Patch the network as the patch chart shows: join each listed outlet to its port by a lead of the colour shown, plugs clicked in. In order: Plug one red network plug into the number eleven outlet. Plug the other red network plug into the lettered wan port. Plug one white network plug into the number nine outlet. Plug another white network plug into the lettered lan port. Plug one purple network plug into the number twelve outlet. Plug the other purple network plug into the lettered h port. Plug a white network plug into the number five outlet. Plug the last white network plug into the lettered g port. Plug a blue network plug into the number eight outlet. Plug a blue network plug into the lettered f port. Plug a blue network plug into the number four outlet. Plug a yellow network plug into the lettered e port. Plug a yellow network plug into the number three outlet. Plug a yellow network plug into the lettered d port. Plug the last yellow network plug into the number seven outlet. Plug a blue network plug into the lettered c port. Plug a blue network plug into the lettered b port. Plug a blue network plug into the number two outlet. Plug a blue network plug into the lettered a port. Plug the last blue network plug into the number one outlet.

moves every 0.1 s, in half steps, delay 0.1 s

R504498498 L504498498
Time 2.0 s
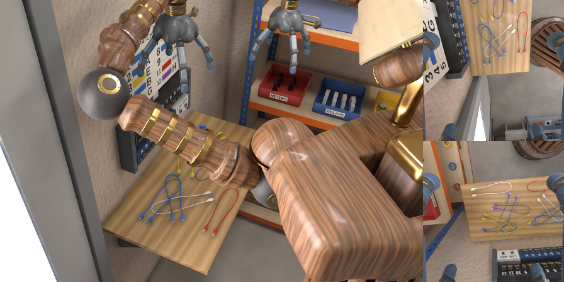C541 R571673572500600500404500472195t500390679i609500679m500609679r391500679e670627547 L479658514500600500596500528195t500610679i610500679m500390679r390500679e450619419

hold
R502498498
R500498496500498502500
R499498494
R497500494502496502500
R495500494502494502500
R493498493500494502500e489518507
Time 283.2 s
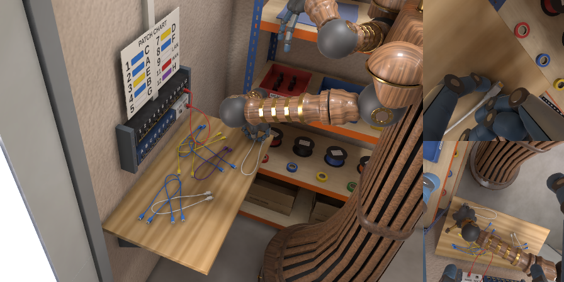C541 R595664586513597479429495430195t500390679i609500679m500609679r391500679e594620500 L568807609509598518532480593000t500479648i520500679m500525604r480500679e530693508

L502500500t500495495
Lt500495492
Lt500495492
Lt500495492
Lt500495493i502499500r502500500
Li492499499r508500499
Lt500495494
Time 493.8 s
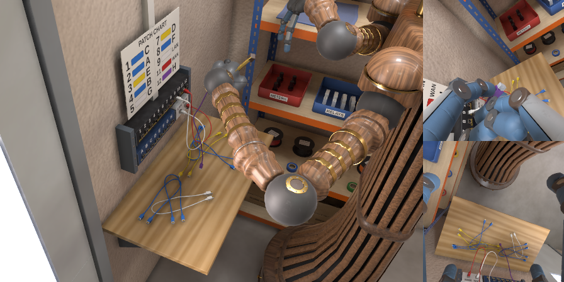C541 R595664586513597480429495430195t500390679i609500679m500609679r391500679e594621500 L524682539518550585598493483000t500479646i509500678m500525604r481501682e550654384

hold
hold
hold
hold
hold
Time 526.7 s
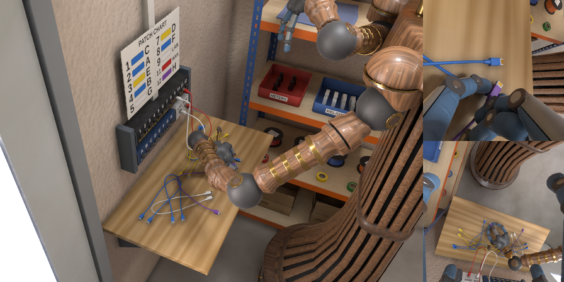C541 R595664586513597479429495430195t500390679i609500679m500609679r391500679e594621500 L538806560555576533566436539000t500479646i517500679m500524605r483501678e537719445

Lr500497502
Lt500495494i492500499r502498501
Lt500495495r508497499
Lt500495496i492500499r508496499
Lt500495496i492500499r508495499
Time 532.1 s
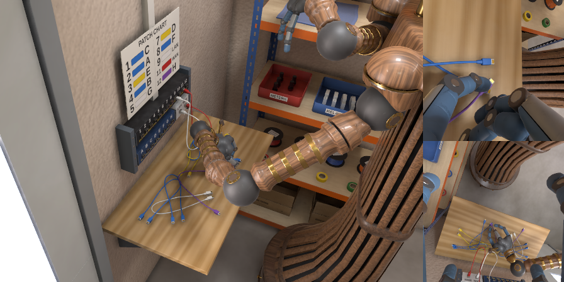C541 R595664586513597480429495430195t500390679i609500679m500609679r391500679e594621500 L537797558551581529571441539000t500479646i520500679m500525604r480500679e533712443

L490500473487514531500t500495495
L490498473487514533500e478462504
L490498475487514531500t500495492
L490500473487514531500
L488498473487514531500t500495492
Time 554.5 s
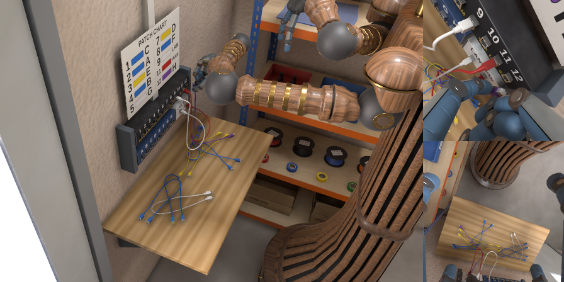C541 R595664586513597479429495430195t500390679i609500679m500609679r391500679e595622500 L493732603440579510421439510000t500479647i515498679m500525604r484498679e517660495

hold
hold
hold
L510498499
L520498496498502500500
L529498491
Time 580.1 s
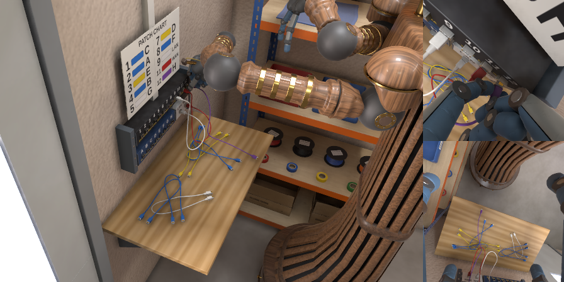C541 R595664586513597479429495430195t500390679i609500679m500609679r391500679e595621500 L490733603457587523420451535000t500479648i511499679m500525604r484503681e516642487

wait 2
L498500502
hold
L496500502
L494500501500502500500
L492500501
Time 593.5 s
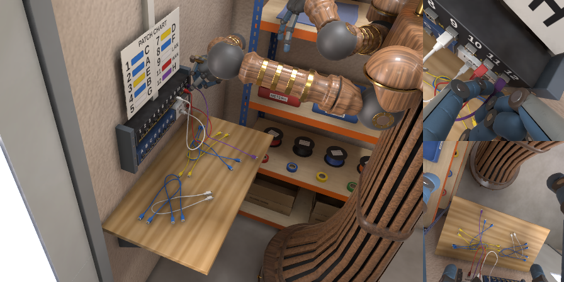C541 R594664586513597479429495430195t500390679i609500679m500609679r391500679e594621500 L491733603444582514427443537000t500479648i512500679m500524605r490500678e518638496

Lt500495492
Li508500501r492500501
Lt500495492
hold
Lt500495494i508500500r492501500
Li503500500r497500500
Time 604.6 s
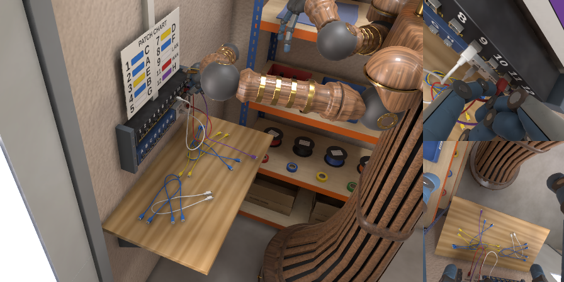C541 R594664586513597480429495430195t500390679i609500679m500609679r391500679e595621500 L488733594450581530422443526000t500479648i510502677m500524605r486499681e514642475

Lt500495492i508501501r495502500
Li506498500r499499498
Li500497500r500496498
Lt500495494i497497500r503494497
Lt500495495r504498498
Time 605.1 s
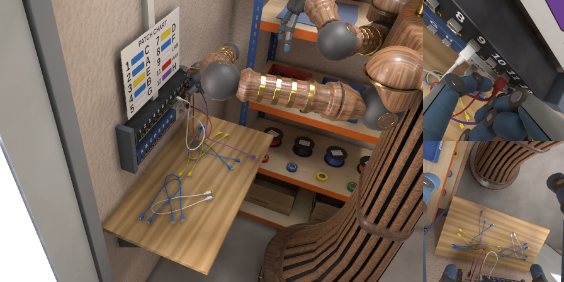C541 R595664586513597479429495430195t500390679i609500679m500609679r391500679e595621500 L489732594450581531422443526000t500479646i518503678m500524604r482501680e514642475

Lt500495496i497498501r503501500
Lt500495496i499499501
hold
Lt500495492
hold
Lt500495492
L504498502502500500500t500495493
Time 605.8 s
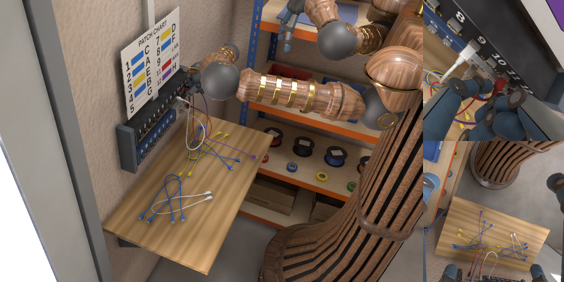C541 R595664586513597480429495430195t500390679i609500679m500609679r391500679e595621500 L489732594450581531422443526000t500479647i515500679m500524605r485500679e514642475

L504500502504500498500t500495494
L502500500504500498500
Lt500495495
L502498500502500500500t500495495
L504498502t500495496
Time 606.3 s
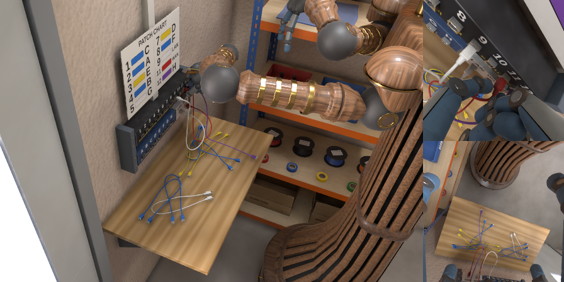C541 R595664586513597480429495430195t500390679i609500679m500609679r391500679e595621500 L488733594451581533422443525000t500479647i515500679m500525604r485500679e514643473

Lt500495495
Lt500495492
Lt500495492i490500497r509500497
Lt500495492
Lt500495493r509500497
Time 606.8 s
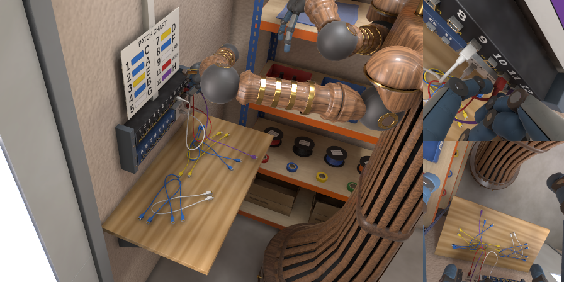C541 R595664586513597479429495430195t500390679i609500679m500609679r391500679e595621500 L489733594451581533422443524000t500479647i513500679m500524605r487500679e514643473

Li488499494r513501494
Lt500495494i485499491r515501491
Lt500495495i484499490r516501490
Lt500495496r516502490
Lt500495496i484499490
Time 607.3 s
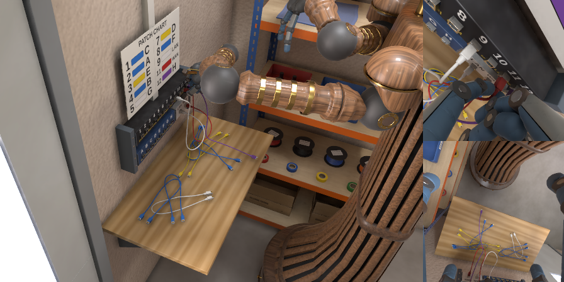C541 R595664586513597479429495430195t500390679i609500679m500609679r391500679e595621500 L489733594451581533422443524000t500479648i511500679m500525604r489499679e514643473

hold
hold
L500498502
L498498502
L496496502
L492496505
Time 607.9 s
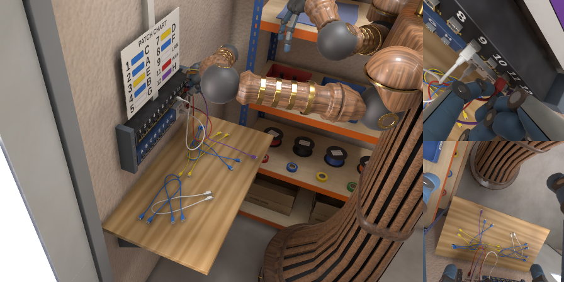C541 R595664586513597480429495430195t500390679i609500679m500609679r391500679e595621500 L488733594451581533422443524000t500479649i510499678m500524605r489499679e514643473

L490498505
L490498505
L488498505
hold
L490500503
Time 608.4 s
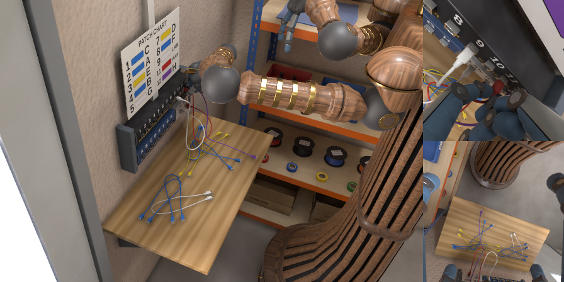C541 R595664586513597480429495430195t500390679i609500679m500609679r391500679e594621500 L487732595452581533421443524000t500479649i510495678m500524605r489495679e514643473

hold
hold
L490498503
L488498503
L484498501
L482496502
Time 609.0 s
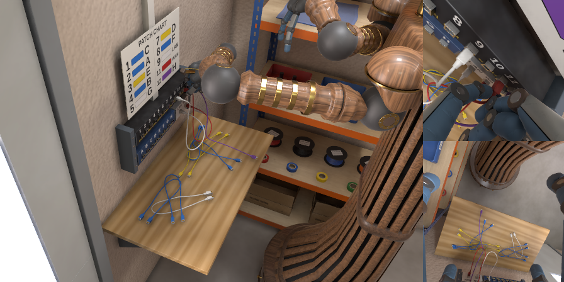C541 R595664586513597480429495430195t500390679i609500679m500609679r391500679e594621500 L487732595452581533421443525000t500479649i510494678m500524605r489494679e514643473

L482496502i492512496r511511494
L482498502i489512494r516512490
L482498502t500495492i486512493
Li486512492
Lt500495492
Li485512491
hold
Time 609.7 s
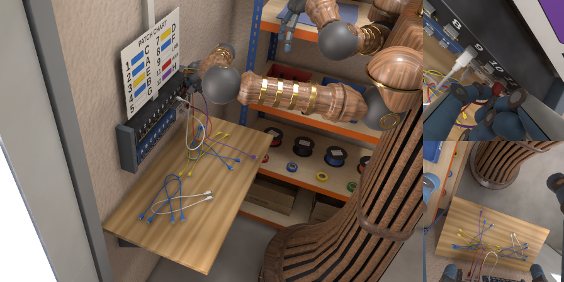C541 R595664586513597480429495430195t500390679i609500679m500609679r391500679e594622500 L486732595453581533421444525000t500479647i509492677m500524605r488492678e514643473

hold
L480496502
L478496502
L476496502
hold
L476496502
hold
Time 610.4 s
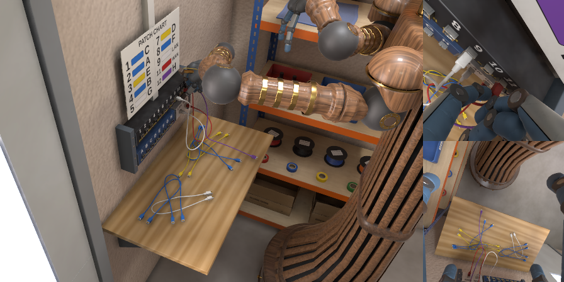C541 R595664586513597480429495430195t500390679i609500679m500609679r391500679e594622500 L486732595453582533421444525000t500479646i509491677m500524605r487491678e514643472

hold
L482498502
L490500501
L500502500
L508502499
L510500501
L510498501
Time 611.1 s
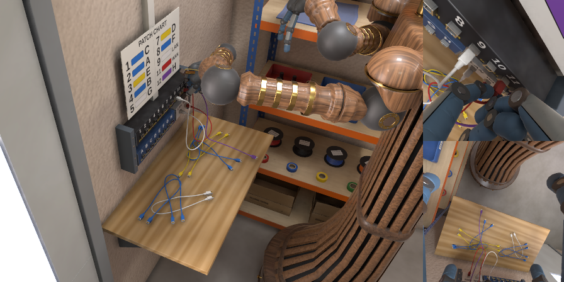C541 R594664586513597480429495430195t500390679i609500679m500609679r391500679e594622500 L487733594452581533421444525000t500479647i509496677m500525604r488496679e514644472

L508498501
hold
Lt500495492i493498496r512498494
Li490496494r513496493
Lt500495493i503497499r508498495
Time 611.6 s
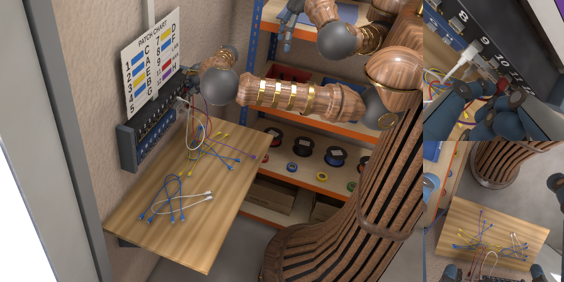C541 R594664586513597480429495430195t500390679i609500679m500609679r391500679e595621500 L488733594452581533421443524000t500479646i509502678m500524605r488501679e514644472

Li508500501r503500497
Lt500495495i508503501r497503499
Li508505501r493506501
L504496500t500495496i501503500r492507501
Lt500495496i497500499r496501501
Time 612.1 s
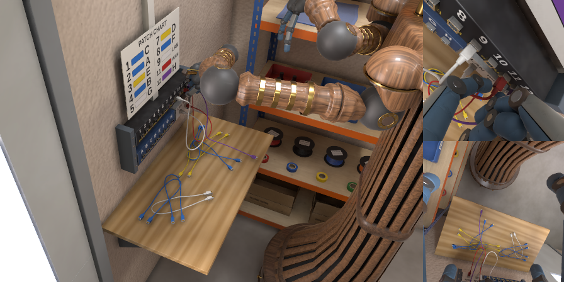C541 R595664586513597479429495430195t500390679i609500679m500609679r391500679e595621500 L488733594451581533422443524000t500479646i518502679m500525604r487502678e514644472

Lt500495495i496498500r501497501
Lt500495492i497497500r503495501
hold
Lt500495492
hold
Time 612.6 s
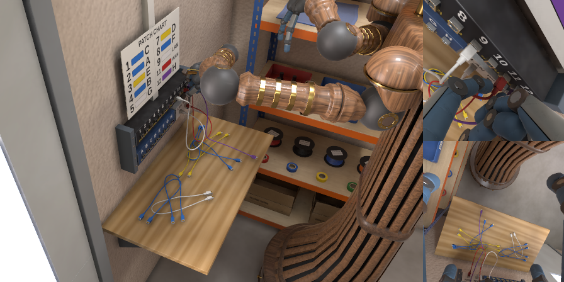C541 R595664586513597480429495430195t500390679i609500679m500609679r391500679e595621500 L488733594451581533422443524000t500479646i515501679m500524605r484501679e514644472

Lt500495494
Lt500495495
Lt500495495
L504494502t500495496
L504486502e502486502
L506480503498500500500e503480510
L511478509494500503500t500495491e501486516
L512480519488500505500t500495492e506480548
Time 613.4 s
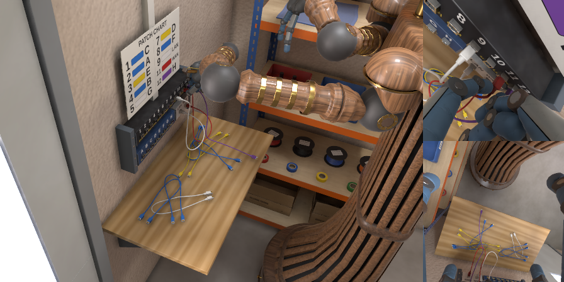C541 R594665586513597480429495430195t500390679i609500679m500609679r391500679e595622500 L489731594451581533422443524000t500479648i515500679m500524605r485500679e514641473

L517490529481500508500t500495492e510480571
L517498535475500510500
L515504531473500510500t500495494
L512506523479500510500
L509506513485498507500t500495495
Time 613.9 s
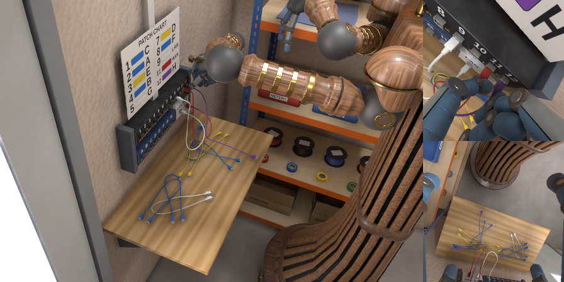C541 R595665586513597480429495430195t500390679i609500679m500609679r391500679e595621500 L492729601446582518426443535000t500479646i515500679m500524604r485500679e517636491

Lt500495496
L504500500
L502498500
Lt500495492
L502500502498502500500
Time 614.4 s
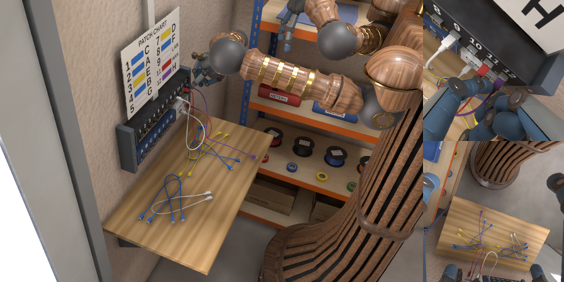C541 R595664586513597480429495430195t500390679i609500679m500609679r391500679e595621500 L492730602443581512427443539000t500479648i515500679m500524605r485500679e519636498

L504504502492502503500t500495492
L504508504488500505500
L503510506489500507500
L503512506489500507500t500495494
L502510502t500495495
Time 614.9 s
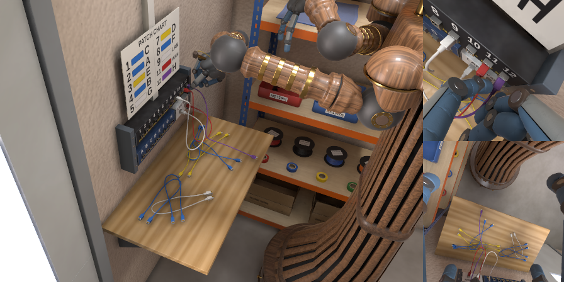C541 R595664586513597480429495430195t500390679i609500679m500609679r391500679e595621500 L492732603441580507429444543000t500479646i515500679m500524604r485500679e520636502

L502506500t500495496
L502504500500500500500t500495496
hold
Lt500495491
Lt500495492
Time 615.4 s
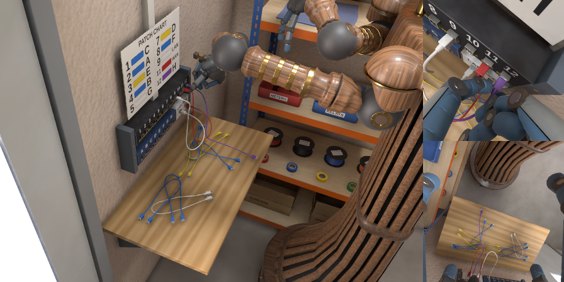C541 R595664586513597479429495430195t500390679i609500679m500609679r391500679e595621500 L492734603439579504430444545000t500479647i515500679m500524605r485500679e521638505

Lt500495492i490500497r510500496
hold
hold
Lt500495494i489501495r512499494
Lt500495495i488501494r513499493
Lt500495496i486502493r514499492
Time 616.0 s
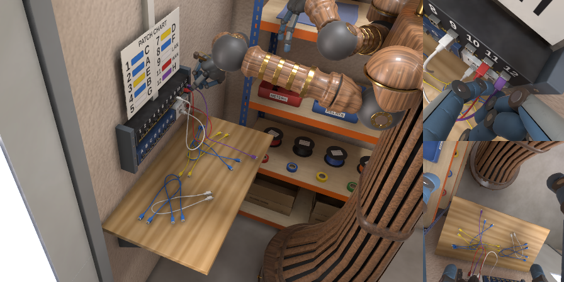C541 R595664586513597479429495430195t500390679i609500679m500609679r391500679e595621500 L492734603439579504430444545000t500479647i512500679m500524604r489500679e521637505

Li484502491r516498490
Li484502490
Lt500495492i484503490
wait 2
L502496500
L500494500
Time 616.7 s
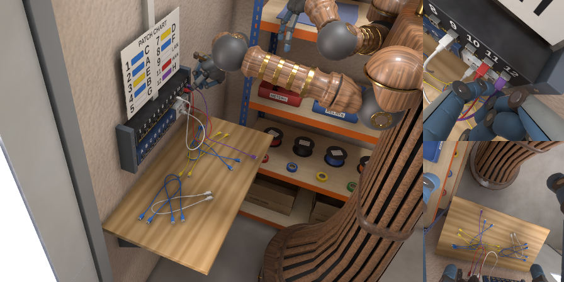C541 R595664586513597479429495430195t500390679i609500679m500609679r391500679e595621500 L492734603439579504430444545000t500479646i511500679m500524605r489500679e521637505

L496494500
L494492501
L490492503
L488494503
L486496503
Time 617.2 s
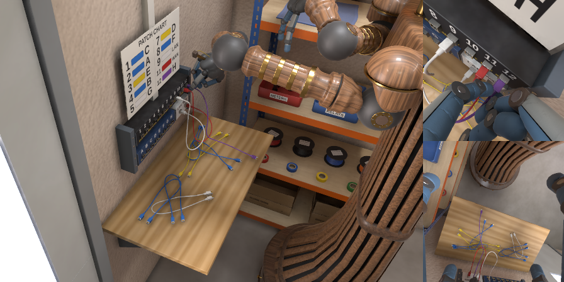C541 R595664586513597479429495430195t500390679i609500679m500609679r391500679e595621500 L491732603440580504430445545000t500479647i511497679m500524605r489496678e521637505

L484496505
L482496506t500495492i490508494r509509495
L480498506i485512491r514512493
L480498504t500495493i484512490r515512492
L478498504i484512490r515512491
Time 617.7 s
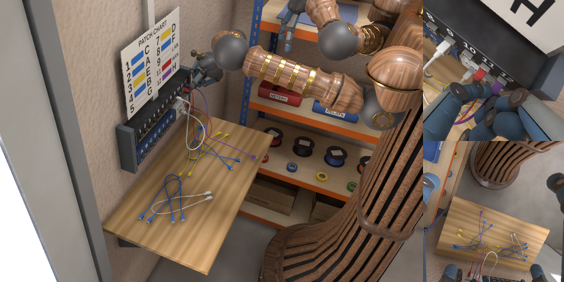C541 R595664586513597480429495430195t500390679i609500679m500609679r391500679e594621500 L490732603440580504430445545000t500479645i511493678m500524605r489493678e521637505

Lt500495495r516512490
Lt500495495i484512490r516512490
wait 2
L484498501
L490498499
L498500498
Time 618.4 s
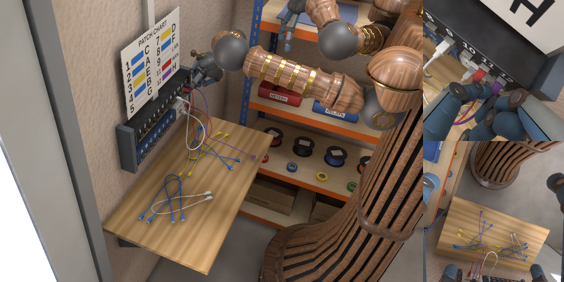C541 R595664586513597480429495430195t500390679i609500679m500609679r391500679e594622500 L490732604440580504429445545000t500479646i511493678m500524605r489493678e521637505

L506500495
L508500495
L508498497
hold
Lt500495495i492498497r508497497
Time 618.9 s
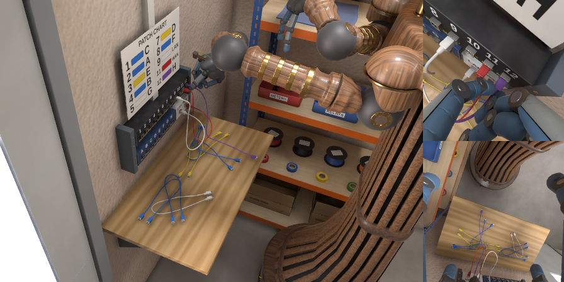C541 R594665586513597479429495430195t500390679i609500679m500609679r391500679e594621500 L492733603440580504430445545000t500479647i511502678m500524604r489502678e521637504

Li488496495r512495495
Lt500495496i488494494r513493494
Lt500495495i493497496r507496495
Lt500495492i500499498r500498498
Lt500495492i506502500r494501500
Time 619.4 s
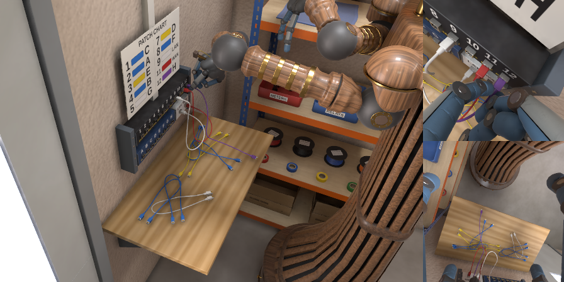C541 R595664586513597479429495430195t500390679i609500679m500609679r391500679e595621500 L492732603439579504430444545000t500479648i511498679m500524605r489498679e521637504

Lt500495492i508504501r493504501
Li507505501r493507501
Li501502500r499503500
Lt500495494i497499499r502499499
Lt500495495r504497499
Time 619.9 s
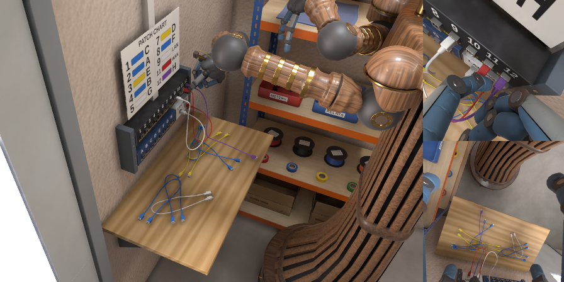C541 R595664586513597479429495430195t500390679i609500679m500609679r391500679e595621500 L492732602439579504430444545000t500479646i518503679m500524604r481503680e521637504

Lt500495496
Lt500495496i499499500
hold
Lt500495492
hold
L504498500t500495492
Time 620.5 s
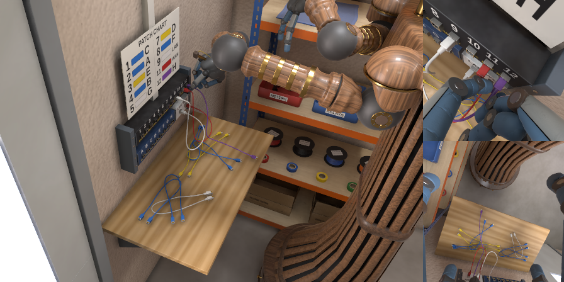C541 R595664586513597479429495430195t500390679i609500679m500609679r391500679e595621500 L492733603439579504430444545000t500479647i515500679m500524605r485500679e521637504

L506494497t500495493
L510490497t500495494
L516484495
L525478492t500495495
L537472485t500495495e495504486
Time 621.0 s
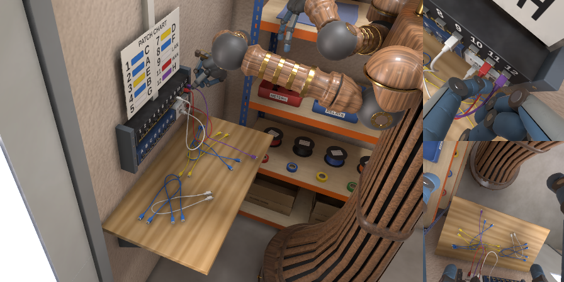C541 R595664586513597479429495430195t500390679i609500679m500609679r391500679e595621500 L494730602439579504430444545000t500479647i515500679m500524604r485500679e521635504

L548468480t500495496e492510483
L560466475e497494486
L568464472t500495491
L566468474t500495492
L558472479t500495492
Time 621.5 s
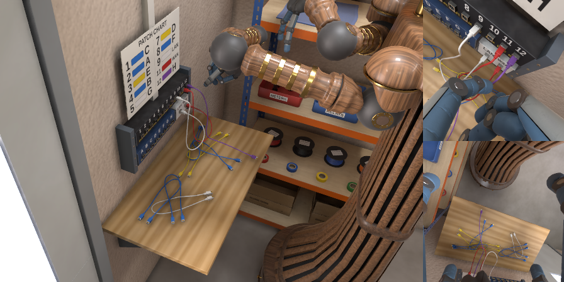C541 R595664586513597479429495430195t500390679i609500679m500609679r391500679e595621500 L509721595439579505431444545000t500479647i515500679m500524605r485500679e520632499

L543482484
L527488490
L516494497t500495494
Lt500495495
Lt500495495
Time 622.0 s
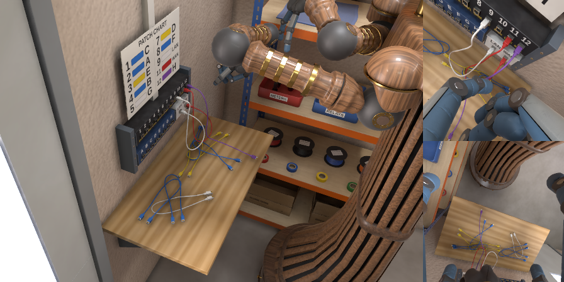C541 R595664586513597479429495430195t500390679i609500679m500609679r391500679e595621500 L517718592439579504430444545000t500479647i515500679m500524604r485500679e521629499

L502498500t500495496
L504498500498500500500
L506500497496504498500t500495492
L510504495494508497500t500495492
L513510493490512495500t500495492
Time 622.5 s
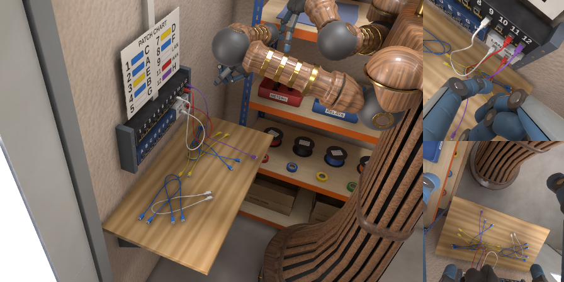C541 R595664586513597479429495430195t500390679i609500679m500609679r391500679e595621500 L518718591440580504431446548000t500479647i515500679m500524605r485500679e521629499

L517514490485516493500t500495493
L521518488481522490500t500495494
L523520486477524488500
L525522484477526488500t500495495
L525522484477526488500t500495495
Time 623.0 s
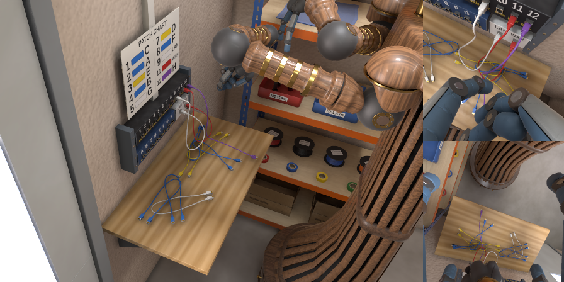C541 R595664586513597479429495430195t500390679i609500679m500609679r391500679e595621500 L523723588448585500438462568000t500479647i515500679m500524604r485500679e521629498

L525522484479526486500t500495496
L525522484481528486500
L524522482481528486500t500495491
L524522482481528486500t500495492
L525524484482528483500t500495492
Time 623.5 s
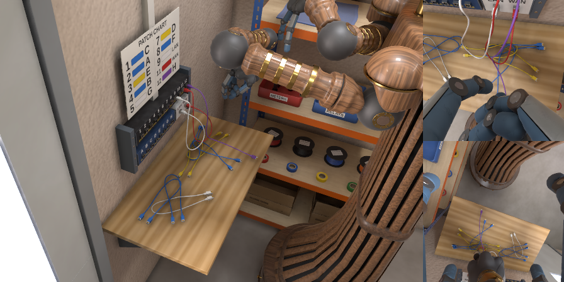C541 R595664586513597479429495430195t500390679i609500679m500609679r391500679e595621500 L529730583459591495456484588000t500479647i515500679m500524605r485500679e520630497

L525524486482528483500t500495493
L527524484483528485500t500495494
L527524484485528485500
L527524484486530483500t500495495
L526524482486530483500t500495495
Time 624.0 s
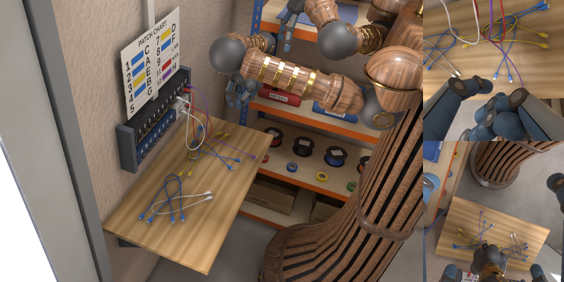C541 R595664586513597479429495430195t500390679i609500679m500609679r391500679e595621500 L536737578470595490481504598000t500479647i515500679m500524604r485500679e519634496

L526524482488530483500t500495496
L526526482488530481500t500495495
L524526482488530483500t500495491
L526526482490530483500t500495492
L529526483492530481500t500495492
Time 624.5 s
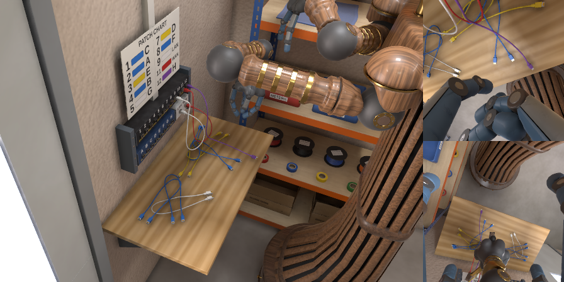C541 R595664586513597479429495430195t500390679i609500679m500609679r391500679e595621500 L543745573483598486513516598000t500479647i515500679m500524605r485500679e517639494

L528526481492530481500
L526526482494532482500
L528526481496532482500t500495494
L529526483496530482500t500495495
L527530488496530480500t500495495
